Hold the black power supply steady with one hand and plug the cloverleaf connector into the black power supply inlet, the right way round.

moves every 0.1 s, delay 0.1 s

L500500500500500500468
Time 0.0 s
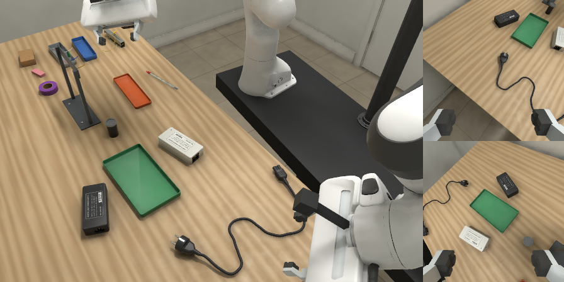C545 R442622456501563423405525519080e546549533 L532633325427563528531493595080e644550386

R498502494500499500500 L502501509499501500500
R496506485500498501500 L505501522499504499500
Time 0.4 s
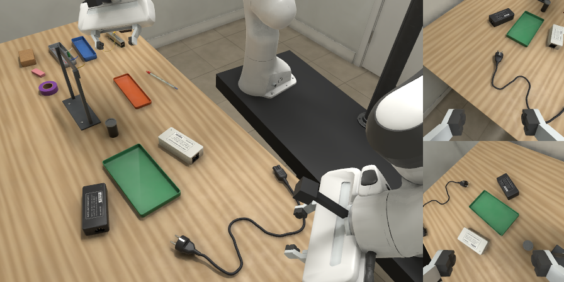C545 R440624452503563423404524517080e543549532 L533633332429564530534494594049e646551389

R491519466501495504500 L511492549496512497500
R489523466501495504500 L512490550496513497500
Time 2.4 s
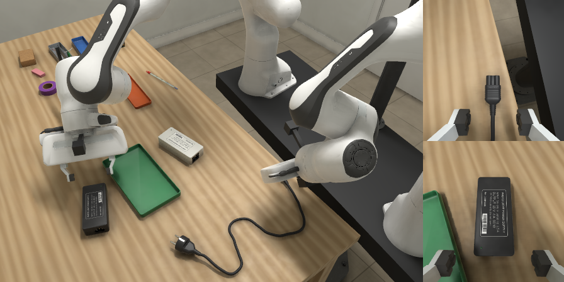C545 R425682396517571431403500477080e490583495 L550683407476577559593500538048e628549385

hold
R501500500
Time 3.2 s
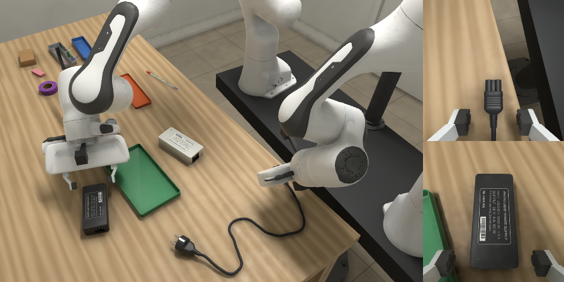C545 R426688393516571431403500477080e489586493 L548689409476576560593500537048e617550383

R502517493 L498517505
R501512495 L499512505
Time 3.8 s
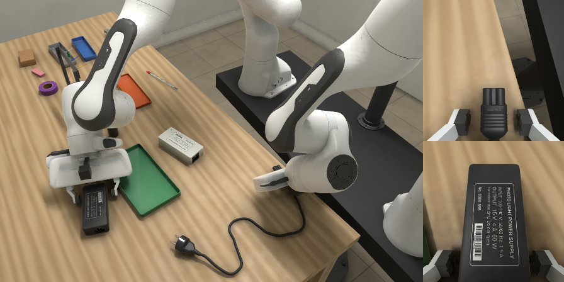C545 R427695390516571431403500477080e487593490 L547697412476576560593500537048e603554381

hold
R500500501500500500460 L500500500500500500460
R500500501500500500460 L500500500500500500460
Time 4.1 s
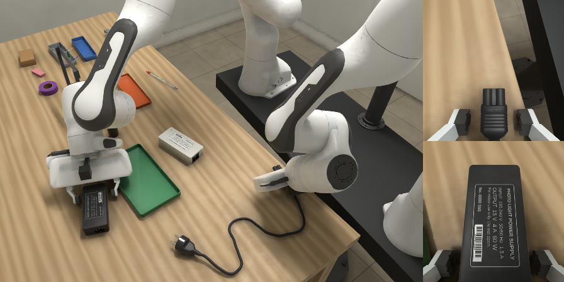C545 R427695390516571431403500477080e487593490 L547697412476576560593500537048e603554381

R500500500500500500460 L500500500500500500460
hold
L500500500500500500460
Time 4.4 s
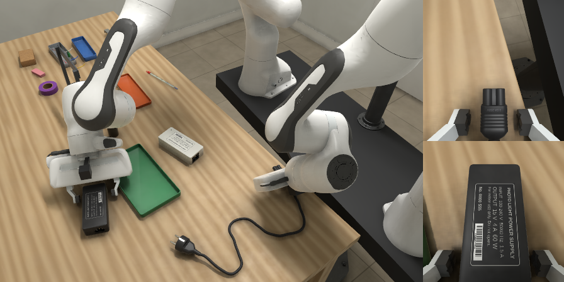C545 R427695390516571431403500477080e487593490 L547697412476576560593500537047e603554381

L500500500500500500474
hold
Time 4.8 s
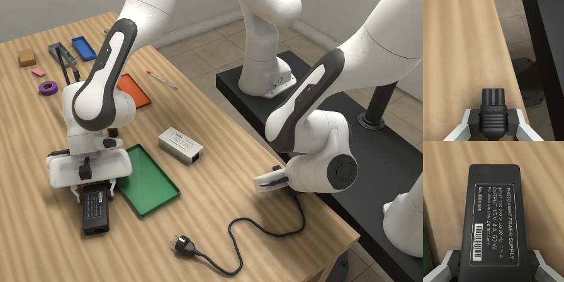C545 R427695390516571431403500477057e487593490 L547697412476576560593500537026e603554381

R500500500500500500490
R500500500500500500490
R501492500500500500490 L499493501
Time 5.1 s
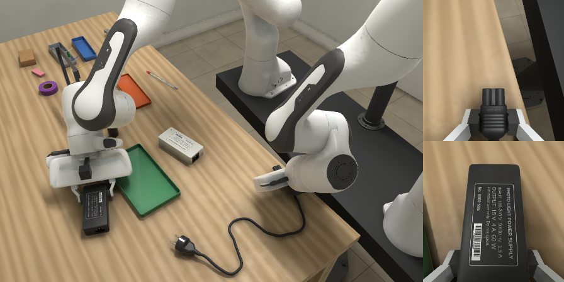C545 R427695390516571431403500477057e487593490 L547697412476576560593500537026e603554381

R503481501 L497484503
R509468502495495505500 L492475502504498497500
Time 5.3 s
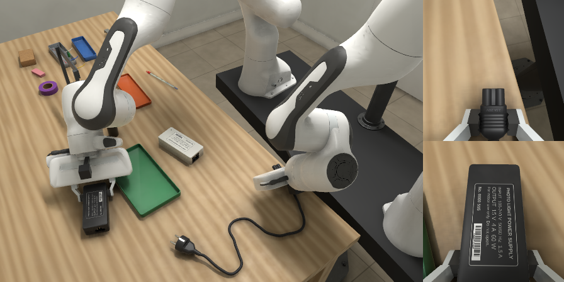C545 R427694390516571431403500477057e487592490 L547695412476576560593500538026e604553381

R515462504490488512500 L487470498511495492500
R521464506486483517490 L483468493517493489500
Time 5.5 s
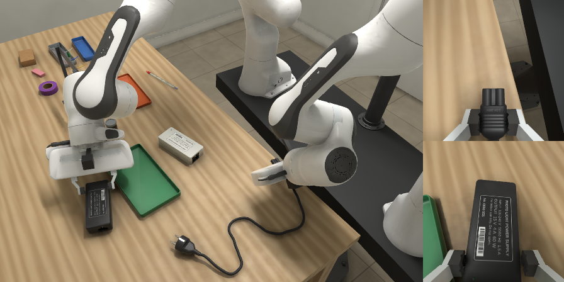C545 R430686390516568429404493472058e489587492 L545689412477574563592494540026e610552382

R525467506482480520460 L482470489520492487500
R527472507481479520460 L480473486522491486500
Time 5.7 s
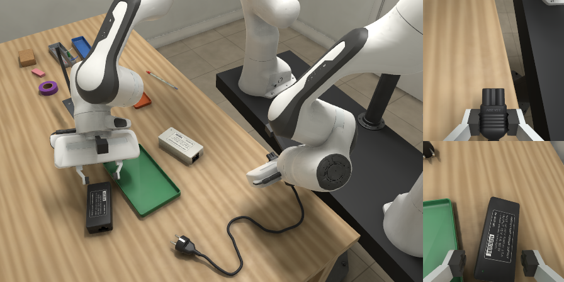C545 R435678392516562423411475461050e490581497 L541682411480567571588480543026e615550382

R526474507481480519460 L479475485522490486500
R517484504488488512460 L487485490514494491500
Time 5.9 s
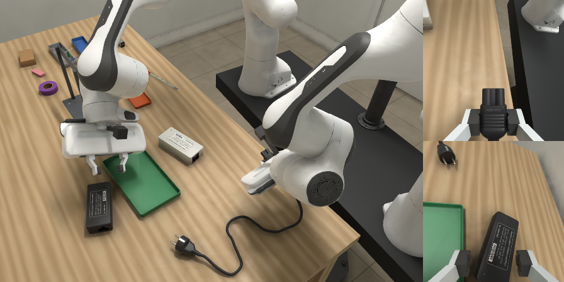C545 R440672393519554418424455453041e491576503 L537676408482557580581463545026e614550379

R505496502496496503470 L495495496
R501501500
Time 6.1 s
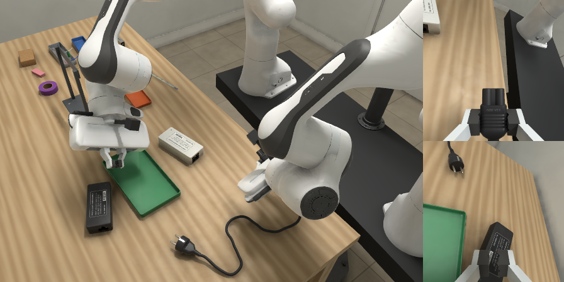C545 R443669394520549415431446452003e492574506 L535673406482552584578455544026e613551377

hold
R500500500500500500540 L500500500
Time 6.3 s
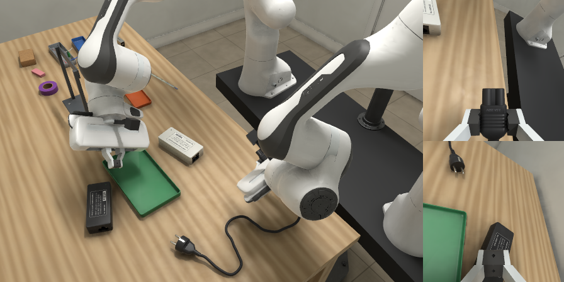C545 R443669394521549415431447452000e492574506 L534673406482552584578455544026e612551376

R495502500503503497540
R489504500508507492540
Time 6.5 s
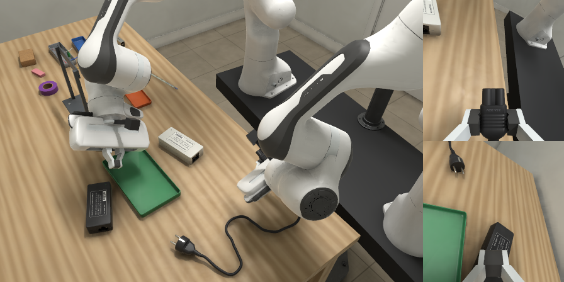C545 R443669394521549416430447452000e492574506 L534673406482552584578455544026e612551376

R485508500513510488540
R483510501516513486540
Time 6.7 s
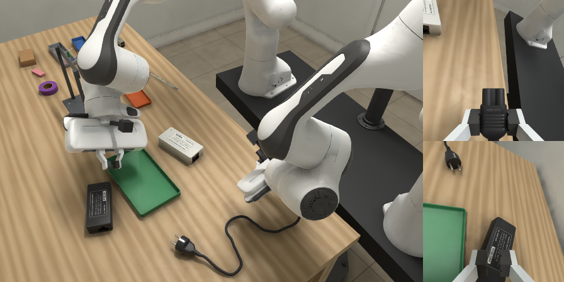C545 R440670394520554418423457453023e492574505 L534673406482552584578455544026e612551376

R484512501517516485536
R485512500517517486500
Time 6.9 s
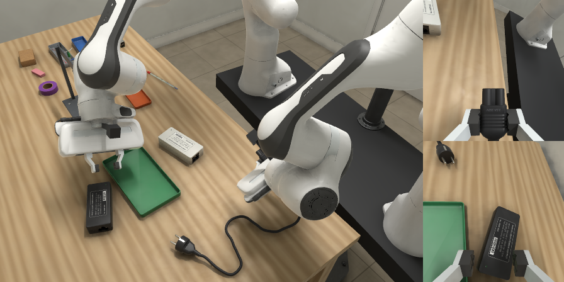C545 R436673394518562424414472457040e492576502 L534673406482552584578455544026e612551376

R486513500515516488500
R487514500513515491500
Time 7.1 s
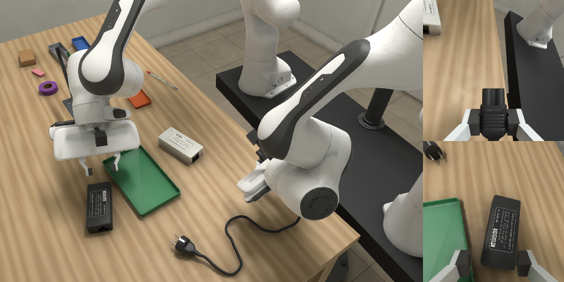C545 R433676394516570430407487466056e493577499 L534673406482552584578456544026e612551376

R489513500509511494500
R492511498505507497500
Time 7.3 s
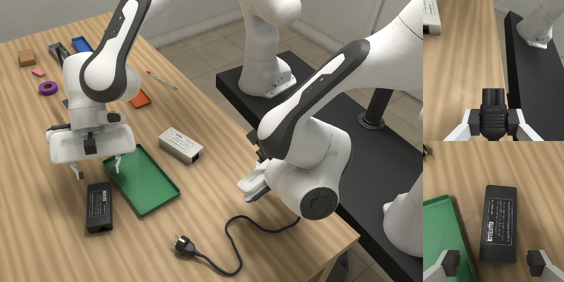C545 R430679394514575435403497475070e494579496 L534673406482552584578456544026e612551376

R494508499503504499500
R498503499
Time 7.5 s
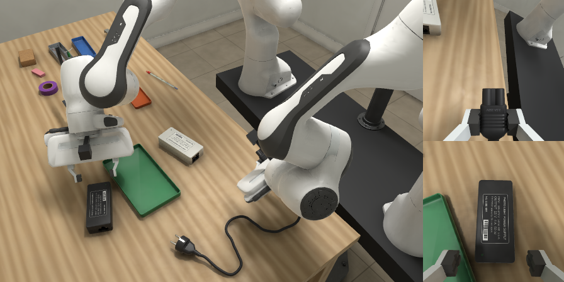C545 R429681394513576437402500479070e493581494 L534673406482552584578456544026e612551376

hold
R500501500500500500500
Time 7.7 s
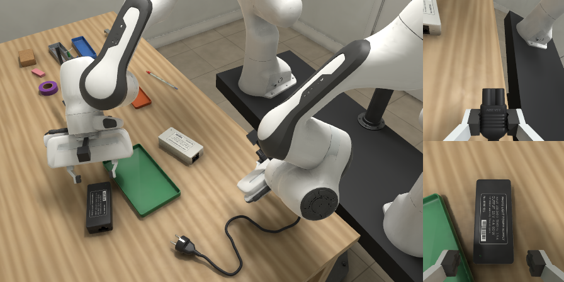C545 R428681394513577437402500480070e493581493 L534673406482552584578456544026e612551376

hold
hold
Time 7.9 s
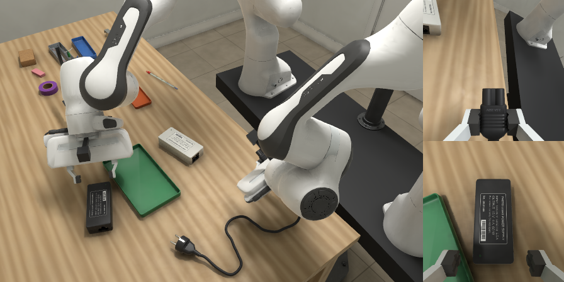C545 R428681394513577437402500480070e493581493 L534673406482552584578456544026e612551376

R501505499
R502512496
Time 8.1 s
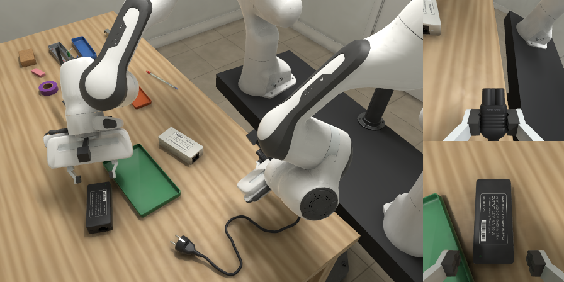C545 R428681394513577437402500480070e493581493 L534673406482552584578456544026e612551376

R502519493
R501521492
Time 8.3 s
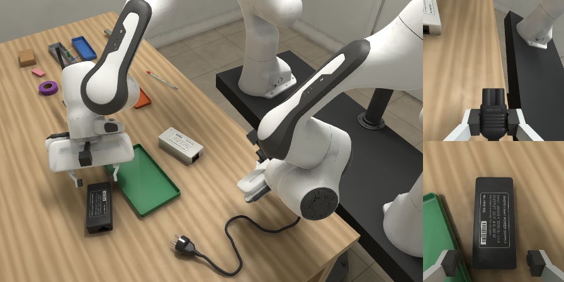C545 R429685393513577437402500480070e493583492 L534673406482552584578456544026e612551376

R502521493
R502518494
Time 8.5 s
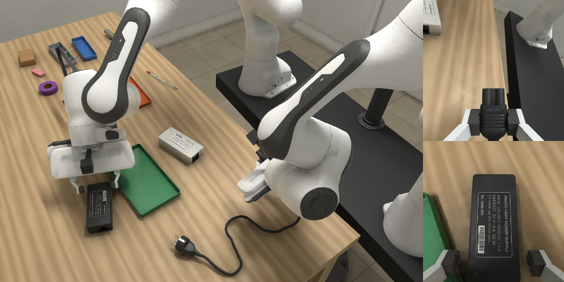C545 R429690391513577437402500480070e491586490 L534673406482552584578456544026e612551376

R501513495
R500509497
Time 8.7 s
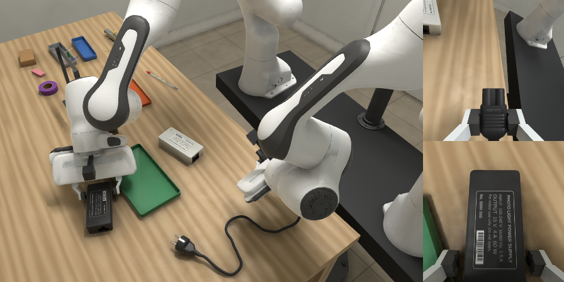C545 R430693390513577437402500480070e490589489 L534673406482552584578456544026e612551376

R500505498
hold
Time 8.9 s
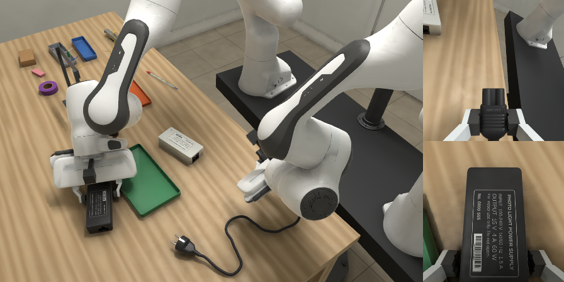C545 R430695389513577437402500480070e490591488 L534673406482552584578456544026e612551376

hold
hold
R500500500500500499460
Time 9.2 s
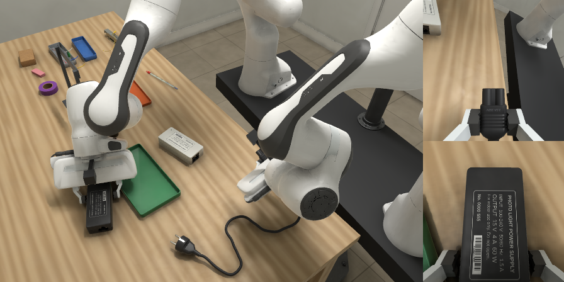C545 R430695389513577437402500480070e490591488 L534673406482552584578456544026e612551376

R500500500500500499460
R500501501500500500460
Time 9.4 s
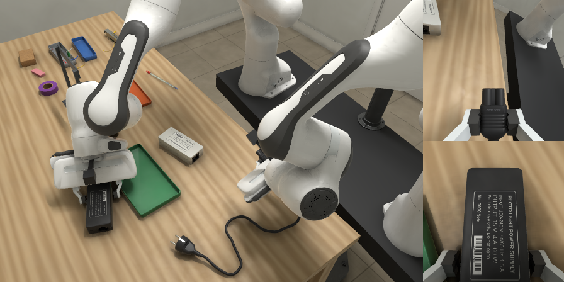C545 R430695389514577437402501480070e489591488 L534673406482552584578456544026e612551376

hold
R500500500500500500460
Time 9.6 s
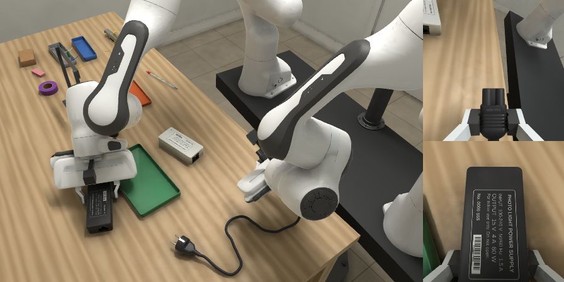C545 R430695389513577437402500480057e489591488 L534673406482552584578456544026e612551376

R500500500500500500490
R500496500500500500490 L500498500
R502485501500500500490 L500494499
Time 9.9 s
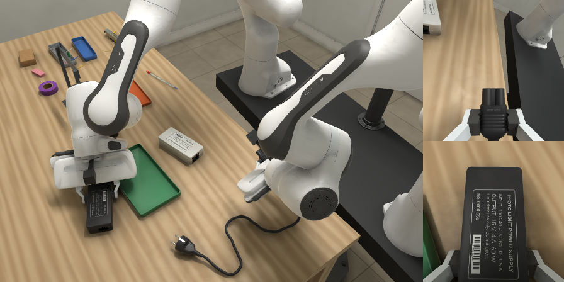C545 R430695389513577437402501480057e489591488 L534673406482552584578456544026e612551376

R506472501498498503500 L500489498501500499500
R512462502492491510500 L497485497505499497500
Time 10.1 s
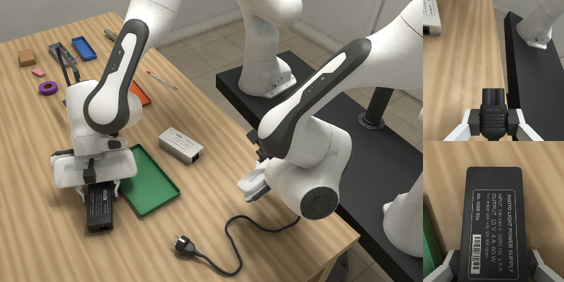C545 R430693389514577437402501480057e490589488 L534672406482552584578455544026e614550377

R518461505487484516500 L493483494509496494500
R521463507484481519500 L490483492512494492500
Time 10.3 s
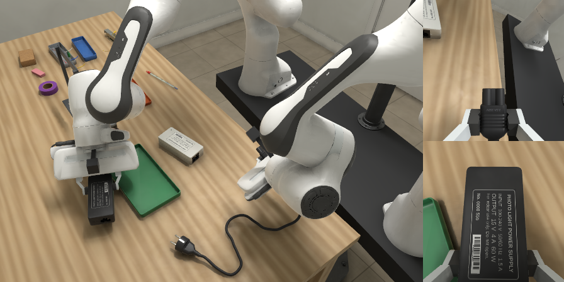C545 R433685390512574434404492474057e492584492 L534669405482549585576452544026e615550377

R525466506483480520500 L489483490514494491500
R525470505482481520500e499483529 L487485489515493490500
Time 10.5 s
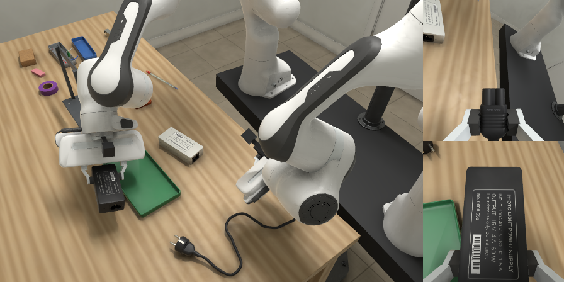C545 R437677391510568427411474463057e493578498 L532665404481543588571444543026e615550376

R526471506481481519500 L486487489516493490500
R526472507480480519500 L485488489516493490500
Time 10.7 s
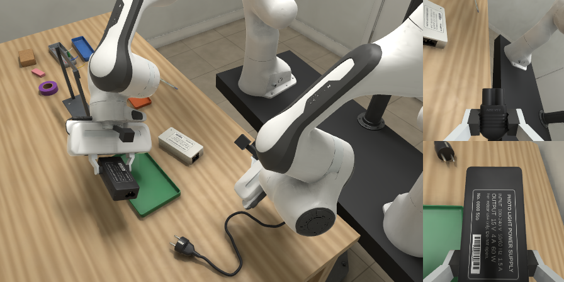C545 R443670392511559420423454455057e493574504 L529662401480535592564434539026e613551374

R527473506480481520500 L485489488516492490500
R529474506479482521500 L484489488517492490500
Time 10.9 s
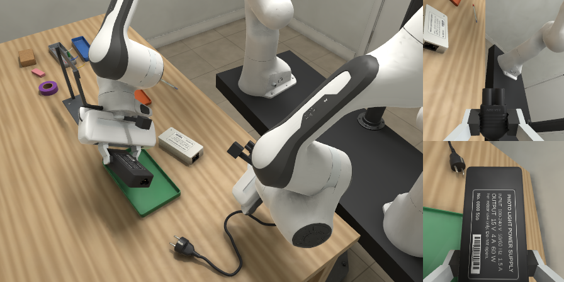C545 R449664394514549414439436453057e494570510 L526659399477525594556425534026e609552371

R529474506478483522500 L483490489517492490500
R529476506478483522500 L483493489515493490500
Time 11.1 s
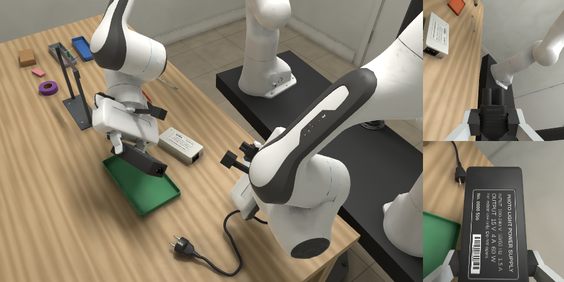C545 R455659395519539410457420457057e496567514 L522656396473516595548416527026e606553368

R530477506478484523500 L484494491514493491500
R531479506478486523500 L485496493512494493500
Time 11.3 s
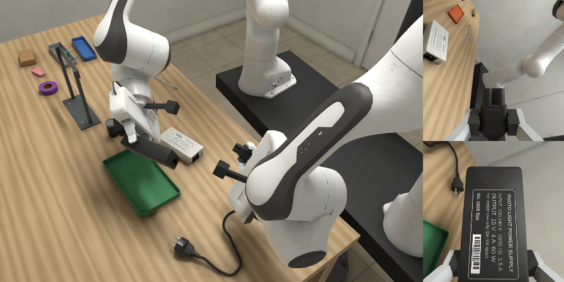C545 R462654396524528407478408467057e499564517 L518655394469507595539410519026e603555366

R530481505480487522500 L487498495510495494500
R525485504483489519500 L488500496508495494500
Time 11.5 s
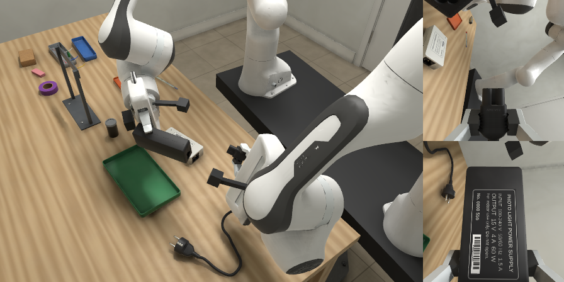C545 R468649398530518406499402481057e502562519 L515654392465500594533406512026e600556364

R521489502486491515500 L489501497507496496500
R517494501490494510500 L492501500504498498500
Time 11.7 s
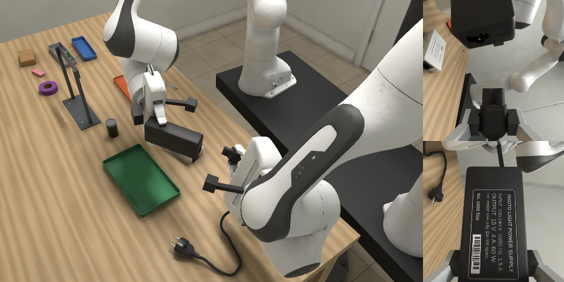C545 R474646399535511407516401494057e504561519 L512654392462496592528404507026e598557362

R512497500495497505500 L494502501
R507498500498498502500
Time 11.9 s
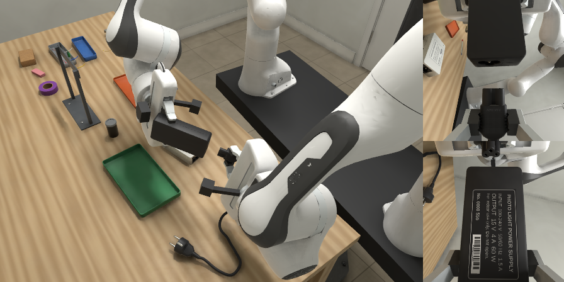C545 R478645399539507408524403503057e504560519 L510654391460493591526404504026e596558361

hold
hold
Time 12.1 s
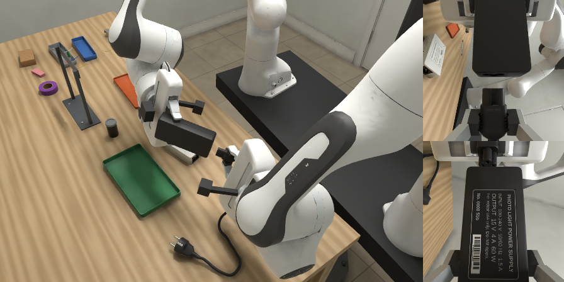C545 R480644399540507409526404504057e505560519 L509654392460493591526404504026e595559361

hold
L498500501
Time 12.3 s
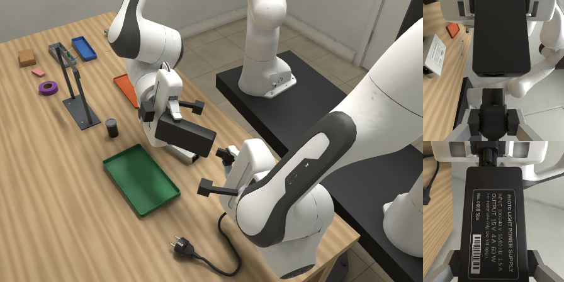C545 R480644399540507409526404505057e505560519 L509654392460493591526404505026e595559361

L496499502499500500500
L495498503
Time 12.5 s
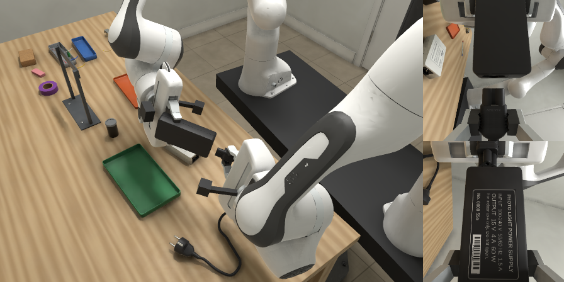C545 R480644399540507409526404505057e505560519 L509654392460494591526404505026e595559361

L495498502
L495499502
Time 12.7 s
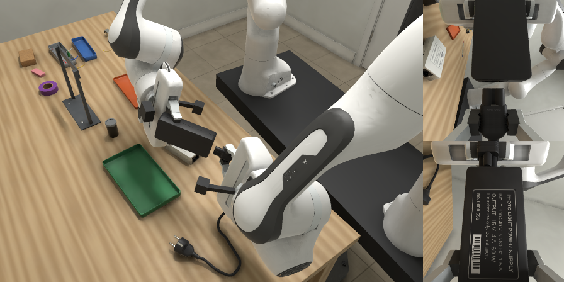C545 R480644399540507409526404505057e505560519 L508654392460494591526404505026e595559362

L495499501
L494498502
